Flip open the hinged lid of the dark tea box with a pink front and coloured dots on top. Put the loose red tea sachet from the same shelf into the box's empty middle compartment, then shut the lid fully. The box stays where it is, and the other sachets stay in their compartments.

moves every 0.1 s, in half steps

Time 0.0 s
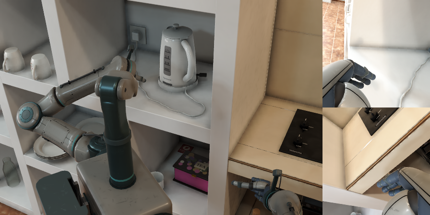C534 R562742488425525562564550558093t515490622i521603619m504605623r487605619l472601598e564688365 L465695577547565560587476457093t515510622i521397619m504395623r487394619l472398598e390698524

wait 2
Li501500500r500508502l500502501
Li502500500m501500500r500536501l501519507
Lm502500500r501559485l504543503
Li502500500r503562465l509561482
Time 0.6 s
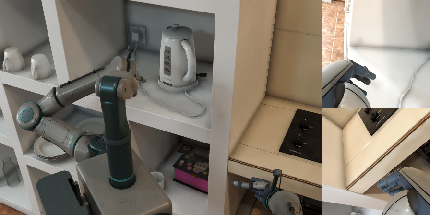C534 R562742488425525562564550558093t515490622i521603619m504605623r487605619l472601598e564688365 L465695577547565560587476457093t515510622i523397619m505395623r487427621l473416605e390698524

Lr505541461l509550468
Lr503518470l507528469
Lr501503488l503509482
Lr500501495l502502494
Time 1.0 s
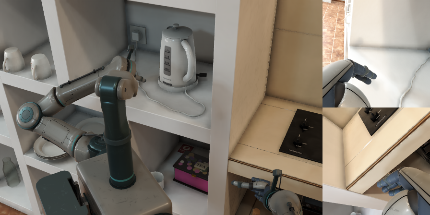C534 R562742488425525562564550558093t515490622i521603619m504605623r487605619l472601598e564688365 L465695577547565560587476457093t515510622i524397619m506395623r491468581l481467573e390698524

L502500499r500501497l501501498
L505504496496500495500l501500499
L514508492494500487500
L525510485490500480500
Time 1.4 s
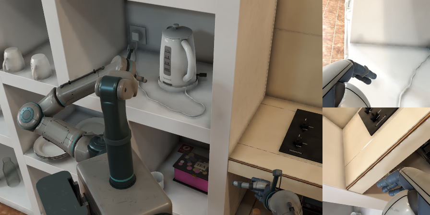C534 R562742488425525562564550558093t515490622i521603619m504605623r487605619l472601598e564688365 L467696576550564559586471458093t515510622i524397619m506395623r491469579l482468571e391699525

L537512475484502473500
L545512467481502468500
L553512458475500463500
L558508446473502462500
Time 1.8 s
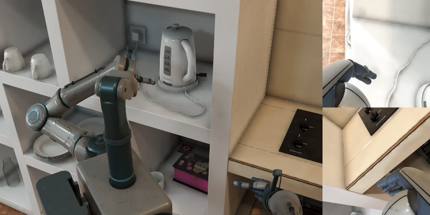C534 R562742488425525562564550558093t515490622i521603619m504605623r487605619l472601598e564688365 L475698571562559551578450462093t515510622i524397619m506395623r491469579l482468571e395705533

L561502435469502463500
L558494427468502467500
L553488423469502471500
L544482421470500475500
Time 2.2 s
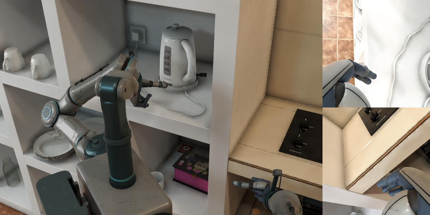C534 R562742489425525562564550558093t515490622i521603619m504605623r487605619l472601598e564688365 L489698556577551538561425476093t515510622i524397619m506395623r491469579l482468571e405708543

Re500500500 L534478422472498481500e558490542
L526476422475496486500e559478541
L516476423479492491500
L506478426482490495500
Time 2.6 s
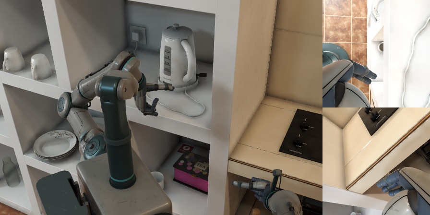C534 R562742489425525562564550558093t515490622i521603619m504605623r487605619l472601598e564688365 L496692536582547532551414496093t515510622i524397619m506395623r491469579l482468571e417703551

L500476442486486496500
L503472474493480491500e524466506
L509468502498476486500e511472501
L511466516500474484500e504478499
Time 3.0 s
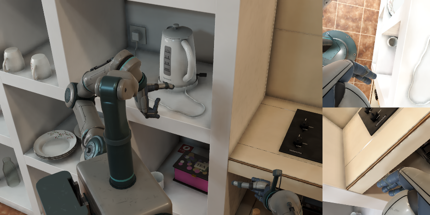C534 R562742488425525562564550558093t515490622i521603619m504605623r487605619l472601598e564688365 L497686529580544541544411508093t515510622i524397619m506395623r491469579l482468571e423695553

L509470518500476485500e499482498
L506474515503480487500
L503478512501484489500
L502484508500488492500
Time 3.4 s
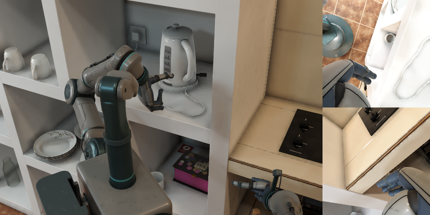C534 R562742488425525562564550558093t515490622i521603619m504605623r487605619l472601598e564688365 L498680533577536553534407514093t515510622i524397619m506395623r491469579l482468571e424692552

L502490506500492494500
hold
hold
hold
R500502500
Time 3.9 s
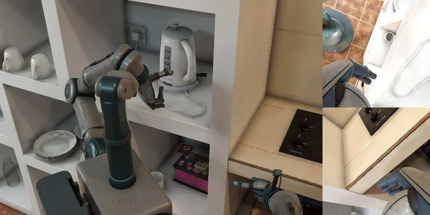C534 R562742488425525562564550558093t515490622i521603619m504605623r487605619l472601598e564688365 L499679534576534556531406515093t515510622i524397619m506395623r491469579l482468571e424691552

R500508500e500508500 L500506500e495504497
R500516500e500516500 L500516500e495514497
R500524500e500524500 L500524500e500524500
R500530500e500532500 L501532502e500532500
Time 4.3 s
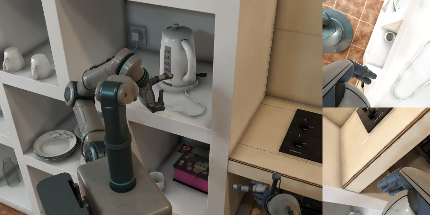C534 R562745488425525562564550558093t515490622i521603619m504605623r487605619l472601598e564692365 L499682534576534556531406515093t515510622i524397619m506395623r491469579l482468571e424694552

R500538500e500538500 L501538502e500538500
R500546500e501544502 L500546500e500544500
R500552500e502546501 L499552498e498548501
R500546500e502544501 L500546500e498544501
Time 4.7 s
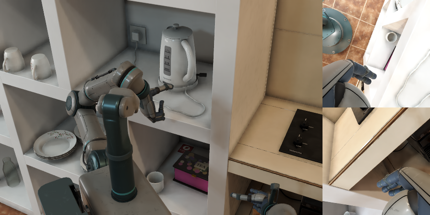C534 R562756488425525562564551558093t515490622i521603619m504605623r487605619l472601598e564701365 L499693534576534556531406515093t515510622i524397619m506395623r491469579l482468571e423704552

R500538500e500538500 L500538500e500538500
R500538500e500538500 L500538500e502538499
R500538500e500538500 L500538500e500538500
R500538500e500538500 L500538500e500538500
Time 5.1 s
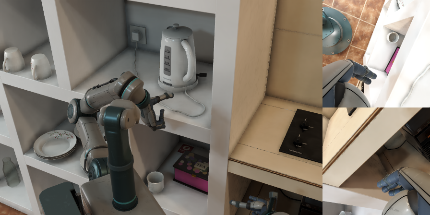C534 R562765488425525562564550558093t515490622i521603619m504605623r487605619l472601598e564709365 L499702534576534556531406515093t515510622i524397619m506395623r491469579l482468571e423712552

R500536500e500536500 L500536500e500536500
R500536500e500536500 L500536500e500536500
R500536500e500536500 L500536500e500536500
R500536500e500536500 L500536500e500536500
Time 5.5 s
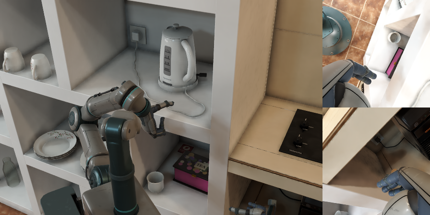C534 R562773488425525562564550558093t515490622i521603619m504605623r487605619l472601598e564717365 L499710534576534556531406515093t515510622i524397619m506395623r491469579l482468571e423720552

R500536500e500536500 L500536500e500536500
R500536500e500536500 L500536500e500536500
R500536500e500536500 L500536500e500536500
R500534500e500534500 L500534500e502534499
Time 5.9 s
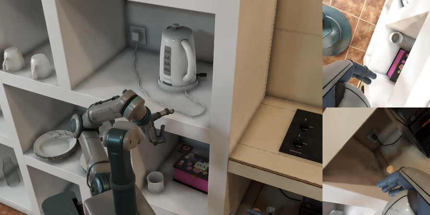C534 R562780488425525562564550558093t515490622i521603619m504605623r487605619l472601598e564725365 L499718534576534556531406515093t515510622i524397619m506395623r491469579l482468571e423728552

R500534500e500536500 L500534500e500534500
R500534500e500534500 L500534500e500534500
R500536500e500534500 L500536500e500536500
R500536500e500536500 L500536500e500536500
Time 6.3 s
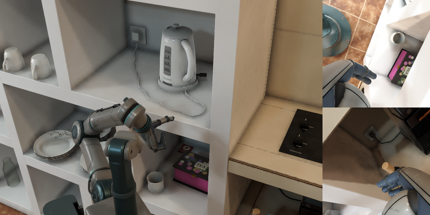C534 R562788488425525562564550558093t515490622i521603619m504605623r487605619l472601598e564733365 L499726534576534556531406515093t515510622i524397619m506395623r491469579l482468571e423736552

R500536500e500536500 L500536500e500536500
R500536500e500536500 L500536500e500536500
R500536500e500536500 L500536500e500536500
R500536500e500536500 L500534500e500534500
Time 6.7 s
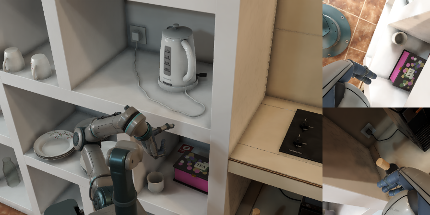C534 R562796488425525562564550558093t515490622i521603619m504605623r487605619l472601598e564741365 L499733534576534556531406515093t515510622i524397619m506395623r491469579l482468571e423744552

R500534500e500534500 L500534500e500534500
R500534500e500534500 L500534500e500534500
R500532500e498532501 L500532500e500534500
R500538500e500538500 L500538500e500538500
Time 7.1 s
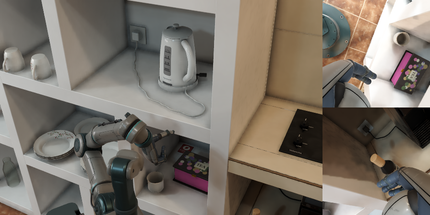C534 R562803488425525562564550558093t515490622i521603619m504605623r487605619l472601598e564748365 L499741534576534556531406515093t515510622i524397619m506395623r491469579l482468571e423751552

R500538500e500540500 L500540500e500538500
R502536499e500538500 L500536500e500536500
R500536500e500536500 L500536500e502536499
R500538500e500536500 L500538500e500538500
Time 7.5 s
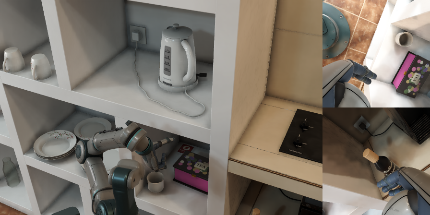C534 R562812488425525562564550558093t515490622i521603619m504605623r487605619l472601598e564757365 L499749534576534556531406515093t515510622i524397619m506395623r491469579l482468571e423759552

R500536500e500536500 L500536500e500536500
R500530500e498532499 L500528500e502532499
R500520500e498526499 L500520500e504524499
R500514500e498516501 L500514500
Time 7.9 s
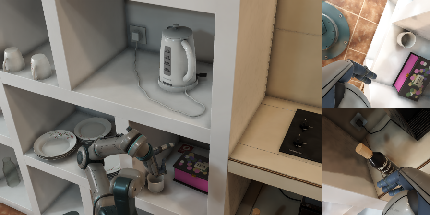C534 R562817488425525562564550558093t515490622i521603619m504605623r487605619l472601598e564764365 L499755534576534556531406515093t515510622i524397619m506395623r491469579l482468571e424766552

R500504500e500506500
hold
hold
hold
hold
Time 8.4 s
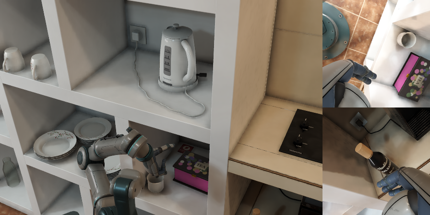C534 R562818488425525562564550558093t515490622i521603619m504605623r487605619l472601598e564764365 L499755534576534556531406515093t515510622i524397619m506395623r491469579l482468571e424767552

hold
L504502501502500501500
L512508505505498505500
L521516509507498510500
L530524512511498518500
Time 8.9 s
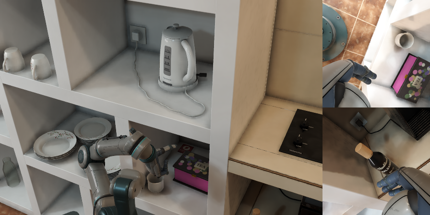C534 R562818488425525562564550558093t515490622i521603619m504605623r487605619l472601598e564764365 L501757535574535558534407512093t515510622i524397619m506395623r491469579l482468571e425765552

L540532516517500522500
L547542520522500527500
L551552525526500532500
L554564528531502537500
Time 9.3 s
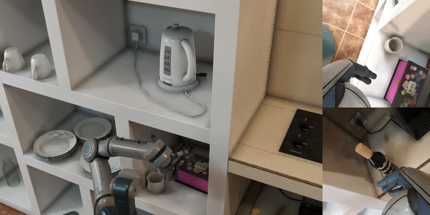C534 R562818488425525562564550558093t515490622i521603619m504605623r487605619l472601598e564764365 L510766540566540564553415499093t515510622i524397619m506395623r491469579l482468571e432757552

L552574531535504542500
L547580534540506547500
L539584537543510550500
L532592541546514553500
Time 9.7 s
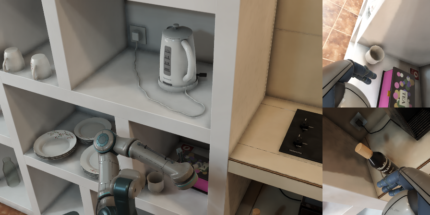C534 R562818488425525562564550558093t515490622i521603619m504605623r487605619l472601598e564764365 L520783548555540573577442474093t515510622i524397619m506395623r491469579l482468571e445747550

L523592543547516557500
L512590544550522561500
L506584544551526563500e587476471
L497576542549528563500e587488471
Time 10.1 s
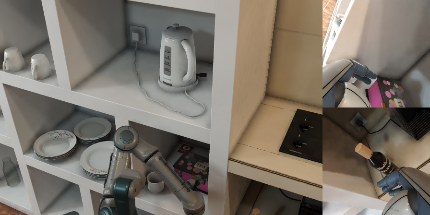C534 R562818488425525562564550558093t515490622i521603619m504605623r487605619l472601598e564764365 L523802558550535579586494449093t515510622i524397619m506395623r491469579l482468571e464740544

L493568541547532564500
L488558539547534564500
L488548537545534562500e584502458
L486538533542534561500e576510460
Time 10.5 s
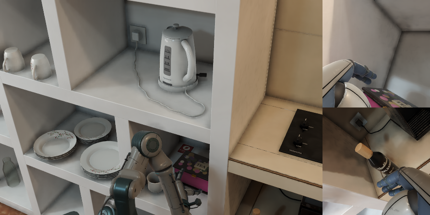C534 R562818488425525562564550558093t515490622i521603619m504605623r487605619l472601598e564764364 L522813565553531579565545439093t515510622i524397619m506395623r491469579l482468571e483739536

L487530529538534560500e571512457
L490520524535534557500e564512455
L491514519532530553500e558516455
L494510514528528548500e550518457
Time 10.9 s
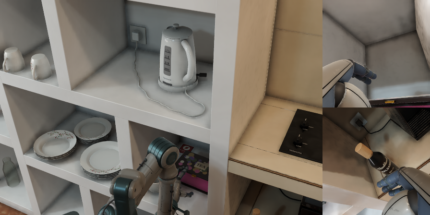C534 R562818488425525562564550558093t515490622i521603619m504605623r487605619l472601598e564764365 L519819572559535573515584447093t515510622i524397619m506395623r491469579l482468571e497742526

L495506512524524541500e541518461
L496502507520520536500e534516465
L497500505519518530500
L499500504515514523500
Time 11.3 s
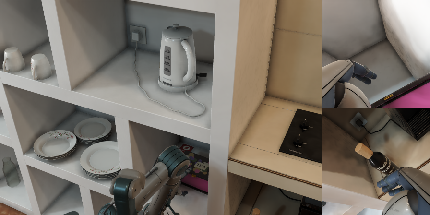C534 R562818488425525562564550558093t515490622i521603619m504605623r487605619l472601598e564764365 L518820573560540569482591463093t515510622i524397619m506395623r491469579l482468571e506745518

L501500504509510516500
L501498502505506511500
L498498501504502505500
hold
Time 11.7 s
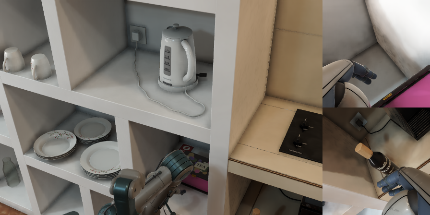C534 R562818488425525562564550558093t515490622i521603619m504605623r487605619l472601598e564764365 L518820574560542568472591468093t515510622i524397619m506395623r491469579l482468571e508746515

hold
L503478512497502503500t500498500m500501500
L505454526493504506500t500492502i500503501m500504501r500500498l501500499
L506438536492506508500t500496500m500504500r500500499l501500500
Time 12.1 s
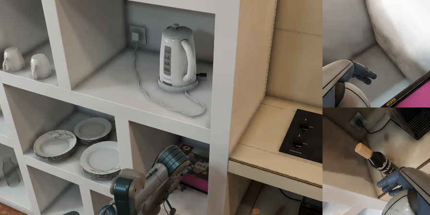C534 R562818488425525562564550558093t515490622i521603619m504605623r487605619l472601598e564764365 L519815576560545566470589467093t515508622i524397619m506396623r491469579l482468570e502739516

L508432542491504511500t500491502i499504502m500505501r500501498l500500499
L511434547489500513500t500499499i500502501m500503500r500500499l500500501
L518440555488492518500t500499499r500500499
L526460557489484522500t500499500l500500501
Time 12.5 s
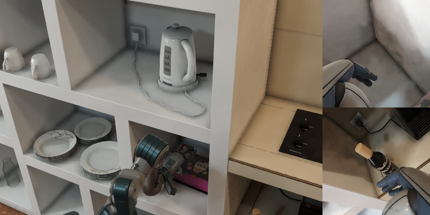C534 R562818488425525562564550558093t515490622i521603619m504605623r487605619l472601598e564764364 L522802587555556562461583460087t515503623i524401620m506401624r491469578l482468570e486722509

L532482555491476526500t500487501i500506502m500507500r500501496l501500497
L536494552493474527500t500497500i500502500m500500499r500500499l501500500
L537498550494474524500t500492500i500504501m500503500r500501497l501500498
L537502550494472524500t500507499i500499500m500498500r500500502l500499502
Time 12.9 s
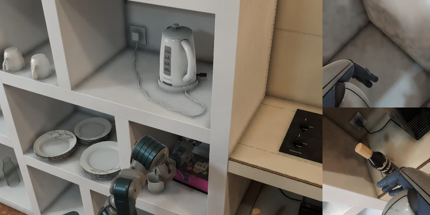C534 R562818488425525562564550558093t515490622i521603619m504605623r487605619l472601598e564764365 L528799599533567566456573448078t515496623i524404621m506403623r491469576l482468569e486720503

L537504552493472527500t500506499
L534506553491474526500
L528508556490474524500
L524514562486476525500
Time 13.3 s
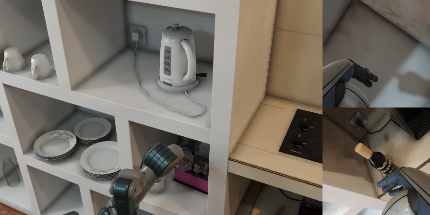C534 R562818488425525562564550558093t515490622i521603619m504605623r487605619l472601598e564764365 L533800609510575566456563436083t515502622i524403621m506403623r491469578l482467570e496727500

L517520566482480524500
L504524572477482521500
L492528575474486520500
L482534576471490516500
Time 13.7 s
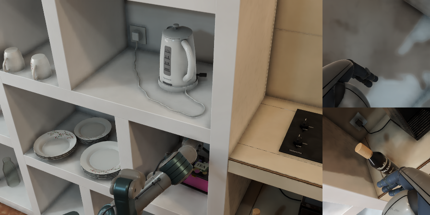C534 R562818488425525562564550558093t515490622i521603619m504605623r487605619l472601598e564764364 L533804626487585551458542419084t515502622i524403621m506403623r491469578l482467570e507740505

L473540574468494513500
L464550572467498507500
L462560563469502500500
L463568546474506495500
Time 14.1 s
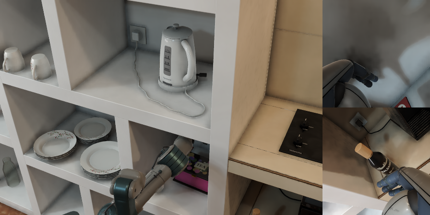C534 R562818488425525562564550558093t515490622i521603619m504605623r487605619l472601598e564764364 L526815640481594529458519411084t515502622i524403621m506403623r491469578l482467570e503748526

L467570530478510489500
L472560520482512488500
L479546514487510489500
L490528507
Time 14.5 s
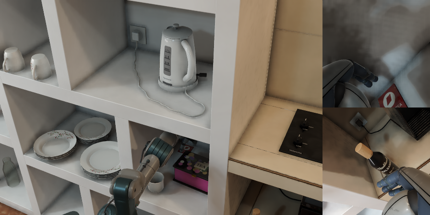C534 R562818488425525562564550558093t515490622i521603619m504605623r487605619l472601598e564764365 L520828645489598516452509412084t515502622i524403621m506403623r491469578l482467570e490751540

hold
L500500500499500498500
hold
hold
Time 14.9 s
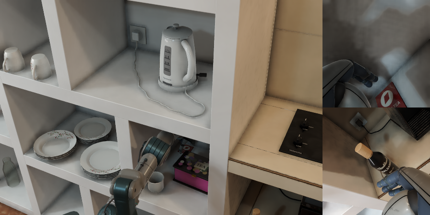C534 R562818488425525562564550558093t515490622i521603619m504605623r487605619l472601598e564764365 L519829645491598515452509413084t515502622i524403621m506403623r491469578l482467570e489751541

L498522509493498504500
L497542518490498507500
L496552516491498507500
L500542508496500501500
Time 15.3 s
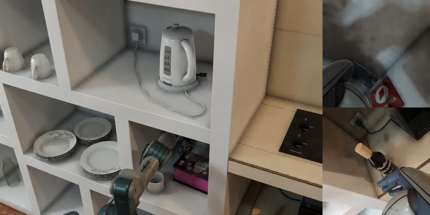C534 R562818488425525562564550558093t515490622i521603619m504605623r487605619l472601598e564764365 L518836647487599510453503412083t515502622i524403621m506406624r491469578l482467570e490759544

L501528504t500488500i500511502m500508499
hold
Li500511501m501508499
Lt501488500i500513500m501512499
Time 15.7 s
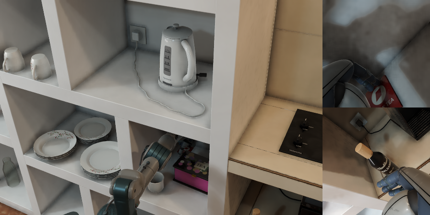C534 R562818488425525562564550558093t515490622i521603619m504605623r487605619l472601598e564764365 L519838648487599509453502412069t514498622i524413623m506414623r491469578l482467570e489761545

L501510502t501489501i500511500m500512500
Lt501489500i500512500m500512500
Lt502489500i500512500m500512500
Lt502489500i500512500m500506500
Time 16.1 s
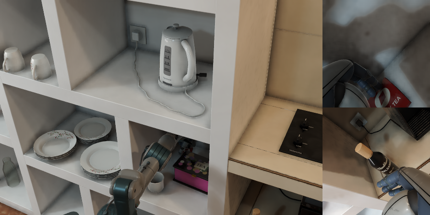C534 R562818488425525562564550558093t515490622i521603619m504605623r487605619l472601598e564764365 L519838648487599509453502412049t514490622i524424623m506428623r491469578l482467570e489761545

Lt501489500m500506500
Lt501489500i500501500m500504500
Lt501490500
Lt501490500
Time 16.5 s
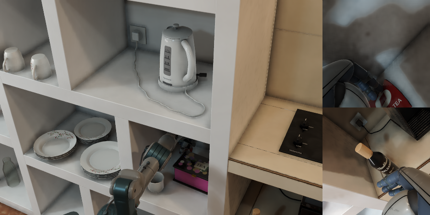C534 R562818488425525562564550558093t515490622i521603619m504605623r487605619l472601598e564764365 L519838648488599509453502412033t514479622i524427623m506434623r491469578l482467570e489761545

Lt501495499i499509499m500504499
Lt503481494i498517497m499512495r500501497l501501498
Lt504469488i498524495m499518493r500501496l501501496
Lt504469486i498523494m499517492r500501496l502501496
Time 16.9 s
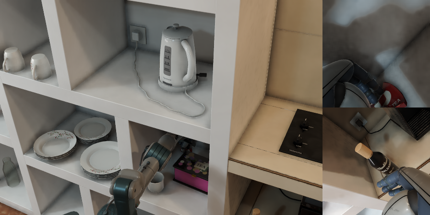C534 R562818488425525562564550558093t515490622i521603619m504605623r487605619l472601598e564764365 L519838648488599509453502412016t515469620i523434623m506441621r491469577l482468569e489762545

Lt502481492i498516496m499511496r500501496l502500496
Lt501492497i499509498m500507498r500501496l502500496
Lt500498501i499506499m500504500r500501496l501501496
Lt500500501m501503500r500501496l501501496
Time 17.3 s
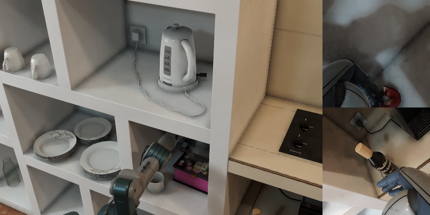C534 R562818488425525562564550558093t515490622i521603619m504605623r487605619l472601598e564764365 L519838648488599509453502412000t517458617i523444621m506448620r492471572l484469563e489761545

Lt499501502m500504500r500501496l500501496
Lt499502503i500504499m500503501r500501496
Lt499498500i500505498m500505499r500500496
Lt500490497i499508497m499508497
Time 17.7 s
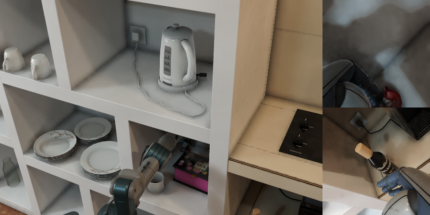C534 R562818488425525562564550558093t515490622i521603619m504605623r487605619l472601598e564764365 L519839648488599509453502412000t517460619i523446621m506449622r492472568l483470559e489762545

L499496498500500500500t500489496i498509497m499509496r500500497l500499499
L503474495504500499500r500500497
L508456492508500500500r500500497
L515448487515500500500t500493498i499506498m500506497r500500497l501500499
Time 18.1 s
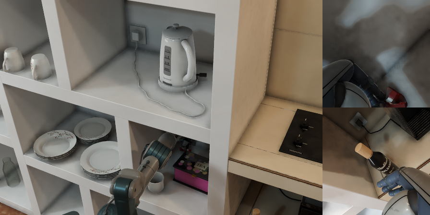C534 R562818489425525562564550558093t515490622i521603619m504605623r487605619l472601598e564764365 L519835647488599511453504412000t517460619i523447621m506450622r492472566l483469557e490757543

L512462490513500501500t499498500i500504499m500504499
Lr500499498l501500501
hold
L500502500t499496499i499504499m499505498
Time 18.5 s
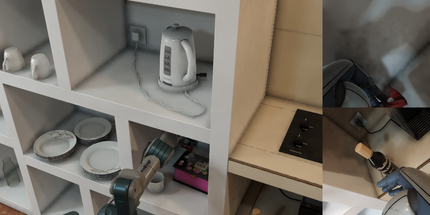C534 R562818488425525562564550558093t515490622i521603619m504605623r487605619l472601598e564764365 L521829646488598518453510412000t517462620i524448620m506450623r492471565l484469557e491753540

Lt499495499
Li499503499
hold
Lm500505498
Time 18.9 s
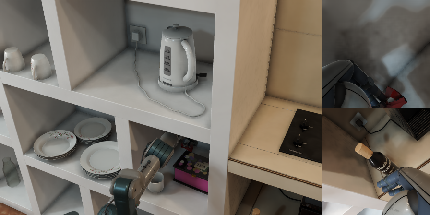C534 R562818488425525562564550558093t515490622i521603619m504605623r487605619l472601598e564764365 L521829646488598518453510412000t517462621i523449620m506451623r492471565l484469557e492753540

Li499504499
Lt499494498
hold
hold
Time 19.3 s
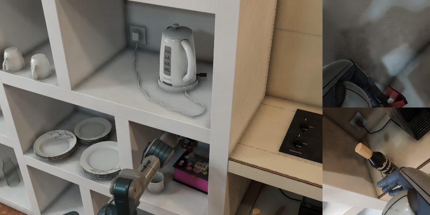C534 R562818488425525562564550558093t515490622i521603619m504605623r487605619l472601598e564764365 L521829646488598518453510412000t517462621i523449620m507451624r492471565l484469557e492753540

hold
hold
Lt500493498m499506497
hold
